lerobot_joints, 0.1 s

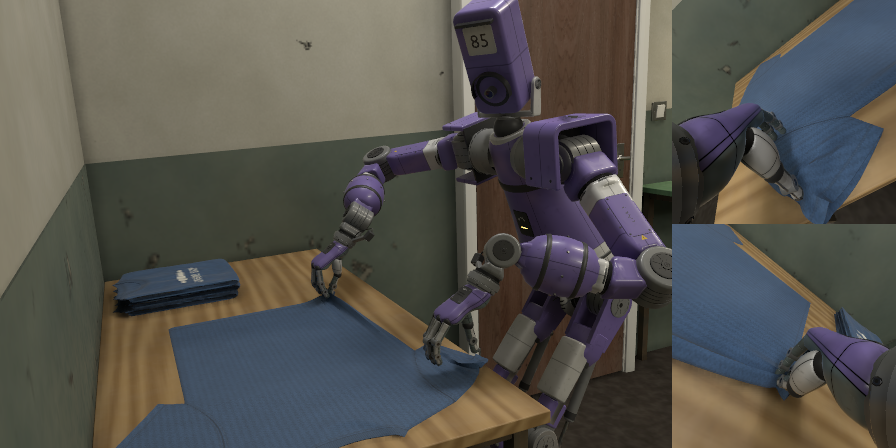R joints 101 64 -103 115 -147 53 -104, 500 -248 835, 0 0 -100, 100 -3 0, 0, tips 14 44 122, 22 55 126, 3 54 125, -13 48 121. L joints 21 50 -9 130 29 -74 35, 424 260 846, 1 -1 -100, -100 2 -1, 81, tips 13 1 126, 24 -95 124, 3 -95 124, -12 -94 121. Torso joints 427. Base. Camera 1013 1213 1361, -34 -91 -21, -93 36 -7
{"right_j1.pos": 101.0, "right_j2.pos": 64.3, "right_j3.pos": -102.8, "right_j4.pos": 115.0, "right_j5.pos": -146.8, "right_j6.pos": 53.5, "right_j7.pos": -104.4, "right_grip.pos": 0, "right_thumb_x.pos": 14.4, "right_thumb_y.pos": 43.9, "right_thumb_z.pos": 122.5, "right_index_x.pos": 21.9, "right_index_y.pos": 55.4, "right_index_z.pos": 125.8, "right_middle_x.pos": 2.6, "right_middle_y.pos": 54.4, "right_middle_z.pos": 125.3, "right_ring_x.pos": -12.6, "right_ring_y.pos": 48.4, "right_ring_z.pos": 121.4, "left_j1.pos": 21.5, "left_j2.pos": 49.8, "left_j3.pos": -8.9, "left_j4.pos": 130.2, "left_j5.pos": 29.0, "left_j6.pos": -73.8, "left_j7.pos": 35.0, "left_grip.pos": 85, "left_thumb_x.pos": 12.7, "left_thumb_y.pos": 1.3, "left_thumb_z.pos": 125.8, "left_index_x.pos": 23.8, "left_index_y.pos": -95.0, "left_index_z.pos": 124.1, "left_middle_x.pos": 3.1, "left_middle_y.pos": -95.1, "left_middle_z.pos": 124.5, "left_ring_x.pos": -12.5, "left_ring_y.pos": -94.0, "left_ring_z.pos": 121.4, "t1.pos": 426.5, "forward.pos": 0.0, "left.pos": 0.0, "turn_left.pos": 0.0}

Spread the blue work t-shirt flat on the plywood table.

{"right_j1.pos": 101.0, "right_j2.pos": 64.3, "right_j3.pos": -102.8, "right_j4.pos": 115.0, "right_j5.pos": -146.9, "right_j6.pos": 53.5, "right_j7.pos": -104.4, "right_grip.pos": 0, "right_thumb_x.pos": 20.4, "right_thumb_y.pos": 75.8, "right_thumb_z.pos": 104.3, "right_index_x.pos": 19.1, "right_index_y.pos": 31.3, "right_index_z.pos": 113.8, "right_middle_x.pos": 4.4, "right_middle_y.pos": 42.9, "right_middle_z.pos": 119.7, "right_ring_x.pos": -12.5, "right_ring_y.pos": 48.9, "right_ring_z.pos": 121.1, "left_j1.pos": 20.2, "left_j2.pos": 50.3, "left_j3.pos": -8.2, "left_j4.pos": 130.5, "left_j5.pos": 29.2, "left_j6.pos": -73.2, "left_j7.pos": 35.1, "left_grip.pos": 85, "left_thumb_x.pos": 13.7, "left_thumb_y.pos": 1.3, "left_thumb_z.pos": 124.8, "left_index_x.pos": 23.1, "left_index_y.pos": -95.2, "left_index_z.pos": 123.9, "left_middle_x.pos": 3.4, "left_middle_y.pos": -95.2, "left_middle_z.pos": 124.3, "left_ring_x.pos": -12.3, "left_ring_y.pos": -94.5, "left_ring_z.pos": 121.2, "t1.pos": 426.5, "forward.pos": 0.2, "left.pos": 0.1, "turn_left.pos": 0.0}
